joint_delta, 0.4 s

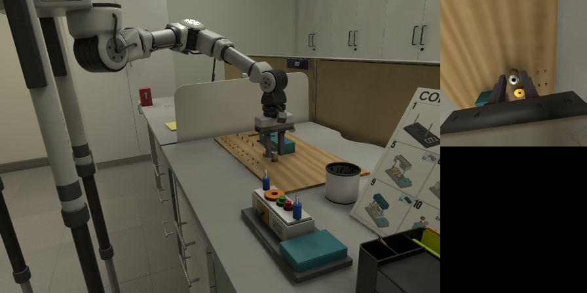R joints -41 97 113 109 91 66 24, 697 -73 39, 0 0 -100, -100 0 0, 32. Torso joints 650. Base. Camera 263 -887 382, 28 90 -32, 94 -32 -7

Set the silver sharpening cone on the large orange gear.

R499504496502496502500485 B500500500
